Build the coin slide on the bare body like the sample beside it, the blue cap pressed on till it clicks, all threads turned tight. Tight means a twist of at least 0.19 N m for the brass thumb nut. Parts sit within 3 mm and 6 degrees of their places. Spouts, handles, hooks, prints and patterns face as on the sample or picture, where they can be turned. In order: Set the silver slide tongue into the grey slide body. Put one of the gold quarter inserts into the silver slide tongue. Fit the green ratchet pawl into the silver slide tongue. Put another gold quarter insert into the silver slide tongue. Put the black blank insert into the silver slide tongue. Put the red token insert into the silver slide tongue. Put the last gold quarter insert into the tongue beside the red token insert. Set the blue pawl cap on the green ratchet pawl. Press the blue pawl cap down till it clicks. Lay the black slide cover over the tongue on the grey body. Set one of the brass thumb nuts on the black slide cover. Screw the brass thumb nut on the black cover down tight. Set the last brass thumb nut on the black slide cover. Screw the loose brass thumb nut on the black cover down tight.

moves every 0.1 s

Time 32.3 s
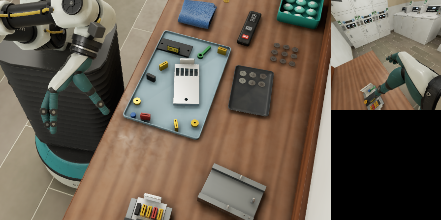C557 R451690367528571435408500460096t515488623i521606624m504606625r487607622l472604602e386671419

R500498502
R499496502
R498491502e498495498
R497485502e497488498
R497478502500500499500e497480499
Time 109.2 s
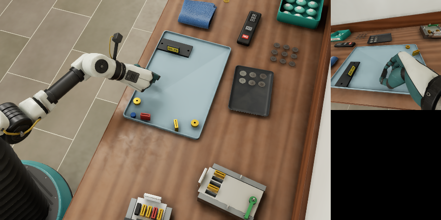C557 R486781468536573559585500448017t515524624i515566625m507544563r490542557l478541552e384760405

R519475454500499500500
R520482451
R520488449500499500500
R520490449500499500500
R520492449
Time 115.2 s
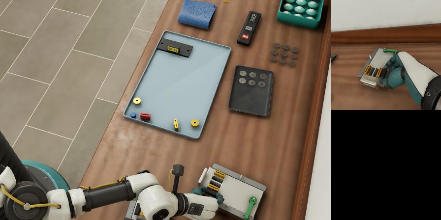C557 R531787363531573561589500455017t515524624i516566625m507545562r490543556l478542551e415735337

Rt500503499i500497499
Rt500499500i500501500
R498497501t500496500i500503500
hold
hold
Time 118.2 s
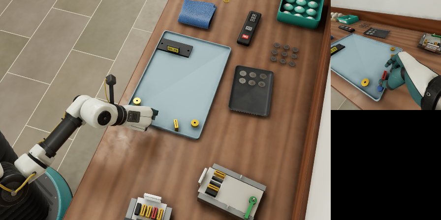C557 R480786433510582556599500483028t515517624i515577626m507544575r490540566l479539560e389763360

hold
hold
R500499500
hold
R500499500
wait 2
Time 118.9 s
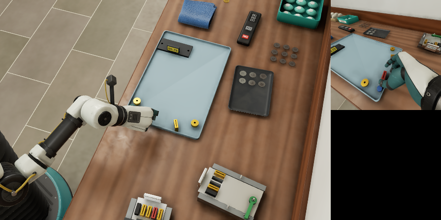C557 R481786433510582557599500483028t515517624i515577626m507544575r490540566l479539560e389763360

R499504500500499500500
R499509500t500505500i500494500
R499512500
R499510501i500494500
R499505501t500504500i500494500
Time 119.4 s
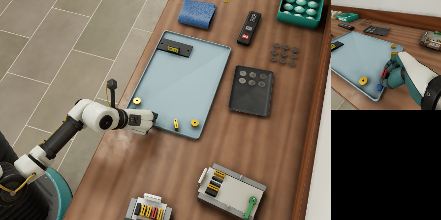C557 R481791433509582557599500484021t515522624i515570626m507544575r490540566l479539560e388764361

Rt500504500i500494500
Ri500494500
Ri501495499
Rt501509498i502490497m500500497r500500498l500500498
Rt501515496i502485495r500500497
Rt502516496m500500497l501500497
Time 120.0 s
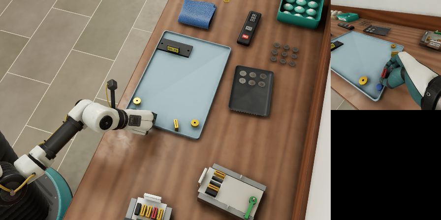C557 R481791433509582557599500484017t515523624i515566625m507544572r490540564l478539558e388764361

Rt502517496i502485496m500500497r500500497
Rt501517496m500500497r500500497l501501497
R502490498m500500497r500500497
R506477493500501500500i502484495m500500497r500500497l500500498
R514468484500502500500m500500497r500500497l500500498
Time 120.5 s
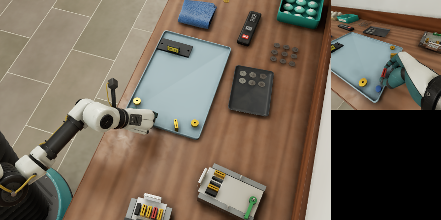C557 R482787431510582557599500484017t515524624i515566625m507544568r490540560l479540555e390762359

R523470474500504500500
R531475466500505500500m500500497r500501498l500501498
R535482463500506500500
R536487462500506500500
R536490461500506500500m500501498r499501499l500501499
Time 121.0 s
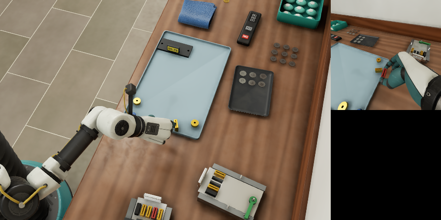C557 R498776415514582556597500475017t515524624i515566625m507544564r490541557l478541552e404750345

R536491461500506500500
R536493461499506499500
R536494461499506499500r500502499
R536495461500506500500
R537494461500506500500
